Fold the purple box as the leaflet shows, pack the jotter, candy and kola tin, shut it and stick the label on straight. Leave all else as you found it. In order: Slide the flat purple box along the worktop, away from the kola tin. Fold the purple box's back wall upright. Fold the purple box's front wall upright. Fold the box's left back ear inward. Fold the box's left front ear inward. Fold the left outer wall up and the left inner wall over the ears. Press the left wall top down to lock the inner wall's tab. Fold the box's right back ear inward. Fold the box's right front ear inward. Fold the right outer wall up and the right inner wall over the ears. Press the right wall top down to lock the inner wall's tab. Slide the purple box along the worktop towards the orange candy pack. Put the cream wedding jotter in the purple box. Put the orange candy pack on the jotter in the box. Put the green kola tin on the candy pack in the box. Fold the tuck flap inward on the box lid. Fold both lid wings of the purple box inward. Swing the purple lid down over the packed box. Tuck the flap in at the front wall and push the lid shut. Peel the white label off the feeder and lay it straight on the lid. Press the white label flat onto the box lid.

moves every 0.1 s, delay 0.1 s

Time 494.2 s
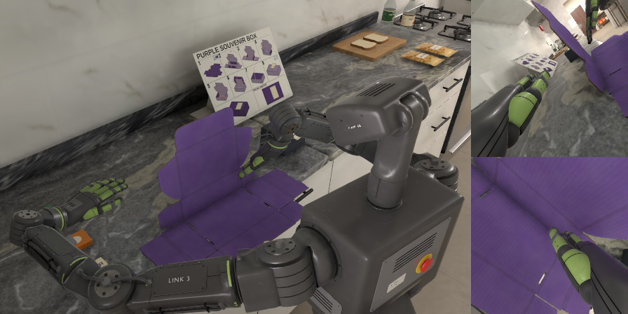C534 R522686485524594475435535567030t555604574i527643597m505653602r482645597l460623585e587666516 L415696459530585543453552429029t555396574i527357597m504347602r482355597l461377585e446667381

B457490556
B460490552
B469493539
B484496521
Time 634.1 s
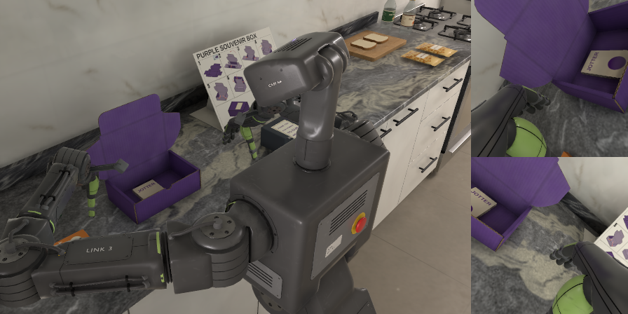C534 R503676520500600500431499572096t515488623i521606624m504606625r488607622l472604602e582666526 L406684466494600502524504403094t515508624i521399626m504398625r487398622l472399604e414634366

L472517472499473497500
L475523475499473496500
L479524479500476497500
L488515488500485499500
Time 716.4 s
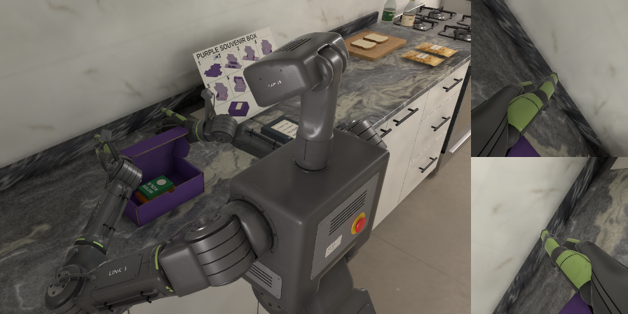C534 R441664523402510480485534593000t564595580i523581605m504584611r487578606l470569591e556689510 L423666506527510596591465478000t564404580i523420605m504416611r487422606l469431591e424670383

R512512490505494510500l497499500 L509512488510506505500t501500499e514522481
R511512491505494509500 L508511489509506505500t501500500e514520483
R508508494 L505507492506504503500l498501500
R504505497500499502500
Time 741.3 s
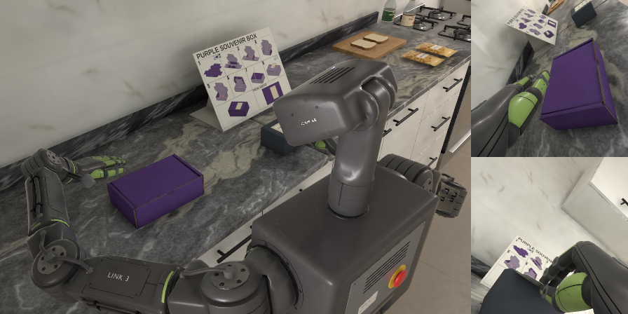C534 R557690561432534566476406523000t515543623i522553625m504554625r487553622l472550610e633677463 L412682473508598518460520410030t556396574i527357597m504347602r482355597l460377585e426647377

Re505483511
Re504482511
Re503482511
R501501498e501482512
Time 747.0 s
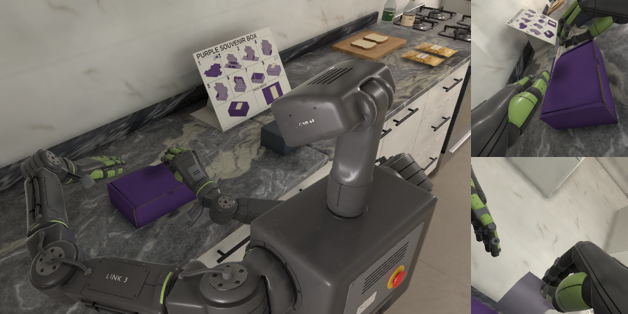C534 R451674499435526571478404515000t515544623i519553625m504553625r488549620l472550610e565696466 L412683474508598518460520410030t556396574i527357597m504347602r482355597l460377585e426647377

R504509497500501501500 L527513518e506506512
R504509496500502501500 L527514518e507507513
R504508496499502501500 L526514517
R504508496499502501500 L526513517
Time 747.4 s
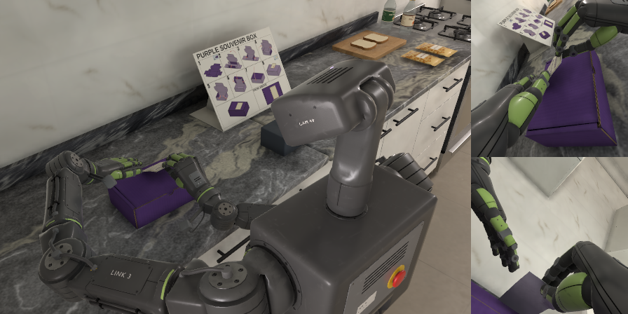C534 R452679498436526572478404515000t515544623i519553625m504553625r488549620l472550610e565697464 L422689481508598518460520410030t556396574i527357597m504347602r482355597l460377585e428649380

R504509496499502501500 L526513517
R503510496499502501500 L521514513
R503509497500502501500 L511515506
R502507497500502501500 L503514500
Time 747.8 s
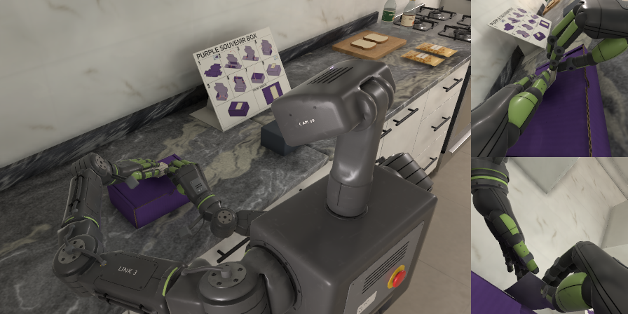C534 R453683497438526574480404517000t515544623i519553625m504553625r488549620l472550610e565699461 L432695488508598518460520410030t556396574i527357597m504347602r482355597l460377585e432653385

L502513498
L502511498
L502509498t502500500
L502509498t502501501
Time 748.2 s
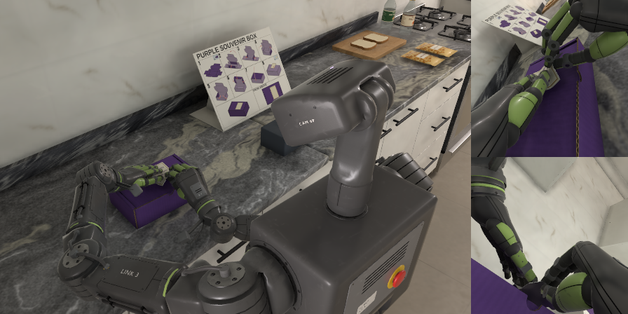C534 R454685496439526575481403518000t514543623i519553625m504553625r488549620l472550610e565699460 L433701488508598519460520410029t555396573i527356597m504347602r482355597l460377585e433656385

L502509498t501501502
L502508498t500502503
Li500502502m500502502
R500497500500500500500 L502507498t501503504
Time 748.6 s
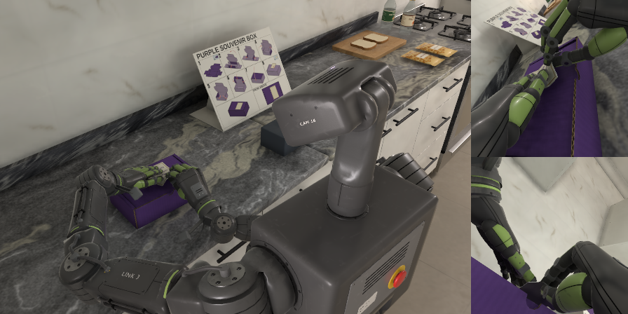C534 R454685496439526575481403518000t514543623i519552625m504553625r488549620l472550610e565699460 L433702488510597520461522411029t555394572i527355595m504345600r482355597l460377585e433657385

Lm500502503
Lt500502505i500503503m500502503
R500497500500500500500t501511496i500491497m500496498 Lm500503504
R500496500499500499500t500501500i500501500m500500501 Lt501503505i500503503m500502503
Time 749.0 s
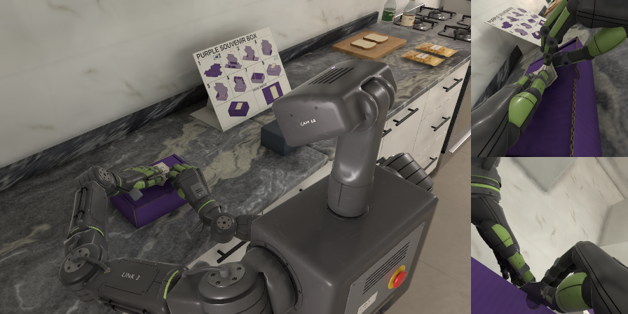C534 R454685496439526575481403518000t514543623i519552625m504553625r488549620l472550610e565699460 L433702488510597521461523411029t554395573i527356595m504345601r482355597l460377585e433657385

R500496500498500499500t500498500i500502500m500502500r500502500l500502500 Lt503504505i501503504
R500496500498500499500t500497500i500505500m500505500r500505500l500505500 Lt504504504m500501501
R500496501498500498500t501494499i500507500m500508499r500508500l499512500 Lt505504504m500503503
R500497501498500498500t502494500i501506501m500507500r500509501l500512500 Lm500503503
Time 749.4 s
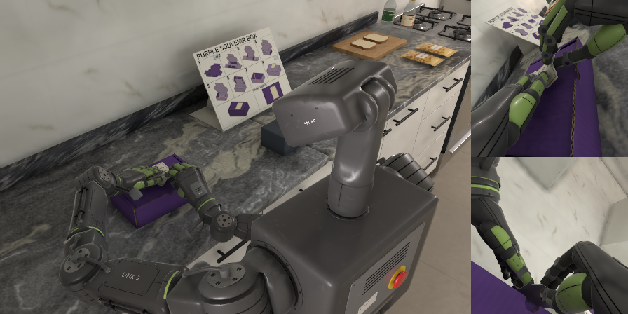C534 R454685496439529574479404520001t513538624i519554625m504555625r488550620l472552610e565700460 L433702488510597521461523411029t553395575i527356596m504346601r482355597l460377585e433658385

R501497500498500498500t503494500r500508502l501507500 Lt506504503m500503503
R502497499i501502500l501503500 Lt506503501m500502502
R503498497499500499500t503499500i501501500 Lm500503503
R504498496r500501500 Lt507503500i499502502m500502501
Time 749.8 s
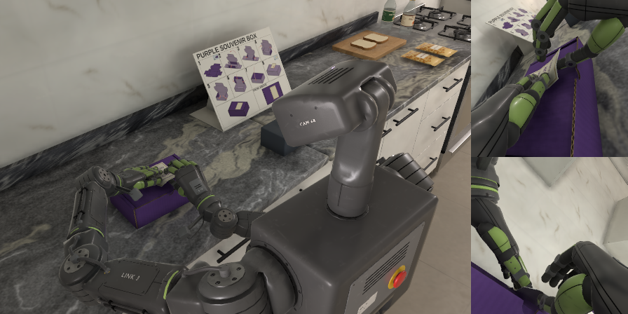C534 R454684496440532573477405522017t514529624i520560625m504561625r488560621l473563610e565700460 L433702488510597521461524411030t554397577i527357597m505346602r482355597l460377585e433658385

R505498494t502503499 Lt506502499m499503502
R506497493499500500500t502505499 Lt505502499m499502501
R506497493 Lt502501500m498503502
R506497494t501506499e503500502 Lt501500500m496501499
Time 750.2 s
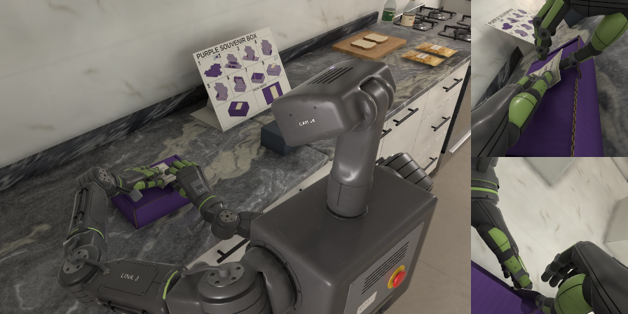C534 R455684495441534573476406524019t516527625i521561625m504561625r488561621l473564610e566700459 L433702488510597522461524411032t560398576i527357597m507346602r482355597l460377585e433658384

R505498494t501507499 Lt501500500
Rt500507499 Lt498499500m496500497
R502497497t500507499 Lt496499501m497501498
Rt500507498 Lt495499501m498502501
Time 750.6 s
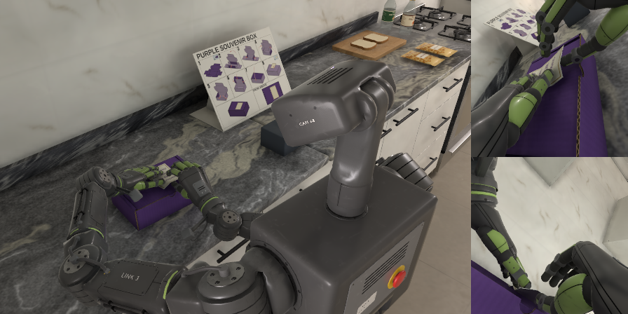C534 R456684493441534573476406524017t516530625i521561625m504561625r488561621l473564610e567701459 L433702488510597521460523411032t561398574i527356596m504345598r483354596l460377585e433658384

Lt497500501m499502503
R501498498499500499500t500506498 L501505499t497500501r499502502
R501498498498500499500 L501507499t500501501m500502504r499502503
R501497499497500498500 L501509499t502501501i499503504
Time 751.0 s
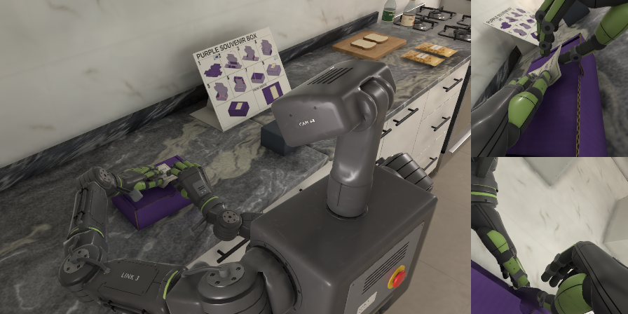C534 R456684493441534573476406524013t516533624i521561625m504561625r488561621l473564610e567701459 L433702488509597521460523411031t556397574i527356596m503345598r483354596l460377585e433658385

R501497499496499497500t500503499 L501509500m500503504r499503503
R501497499496499496500 L501509500t502501501m500504505r500504504
R501497499495500496500 L501509499t500500501i498503504m500504505
R502497500494500495500 Lt498500501m500504506r499503503
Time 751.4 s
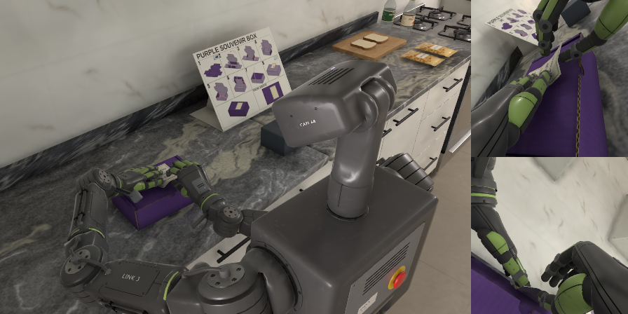C534 R456684493442541571471409529013t515533624i521561625m504561625r488561621l473564610e567700459 L433703488510597522460524411031t556396574i527356596m504345598r483354596l460377585e433658385

R502497499493500494500t500502500 Li498504504
R502497498494500495500 Li498506506m500505507
R502498498495500497500t500499500 Lm500505506r499504504
R503499499496500497500t500498501 Lt501500500i499504504m501506507
